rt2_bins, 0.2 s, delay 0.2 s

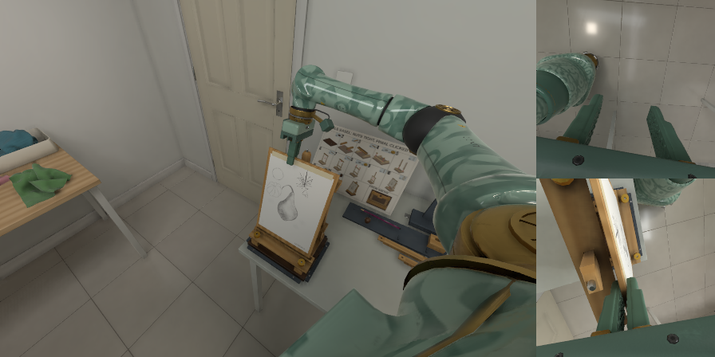R 479 -401 377, -9 23 -97, -33 91 25, 5. L 354 401 368, -1 0 -100, 98 18 -1, 54. Base. Head -35 42. Camera 98 -48 767, 61 -43 -67, -57 -82 0

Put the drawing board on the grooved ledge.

0 129 128 128 128 128 128 255 128 128 128 128 128 128 129 128 128 128 128 128
